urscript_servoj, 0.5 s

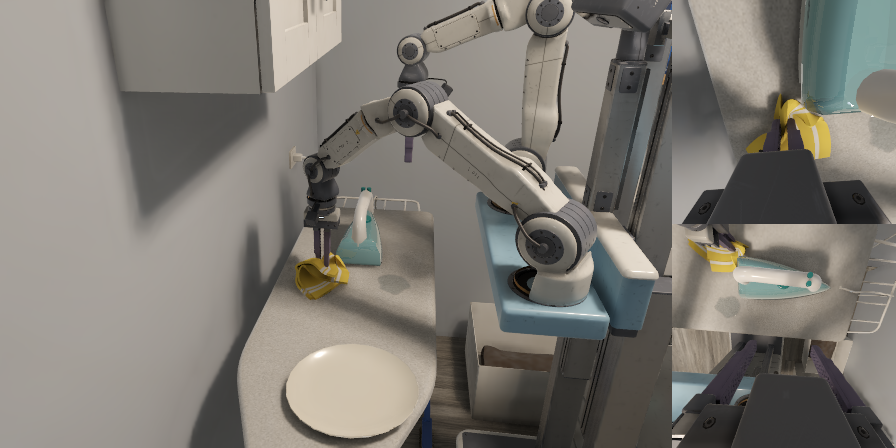R joints 13 -9 122 0 66 -13, 540 -246 1143, 0 0 -100, 0 -100 0, 80. L joints -31 52 79 0 48 -59, 734 -82 909, 1 -1 -100, -100 0 -1, 9. Torso joints 740. Camera 517 1033 1540, 15 -89 -42, -99 -16 -1
servoj([0.2315, -0.1493, 2.1315, 0.0000, 1.1601, -0.2315]) # right
rq_move(0) # right
servoj([-0.5326, 0.9026, 1.3828, -0.0031, 0.8421, -1.0348]) # left
rq_move(227) # left
set_torso([0.740])

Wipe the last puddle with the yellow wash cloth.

servoj([-0.5796, 0.6980, 1.8444, 0.0072, 0.5996, -0.9954]) # left
rq_move(237) # left
